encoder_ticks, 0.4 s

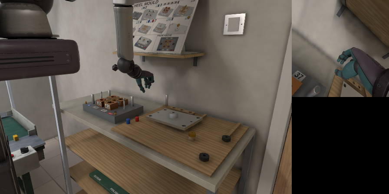R joints -15 68 10 101 5 -48 -11, 587 236 129, 35 13 -93, 87 32 37, 25, tips 15 26 125, 24 67 126, 6 67 125, -10 40 66, -21 39 59. Torso joints 874. Base. Camera -9 -557 380, 58 76 -29, 80 -60 -1
1874,2825,2157,3198,2101,1497,1921,25,15,26,125,24,67,126,6,67,125,-10,40,66,-21,39,59,874,0,0,2048

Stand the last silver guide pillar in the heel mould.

1940,2875,2127,3055,2094,1567,1947,25,15,27,124,24,67,126,6,67,125,-10,40,66,-21,39,60,873,0,0,2048
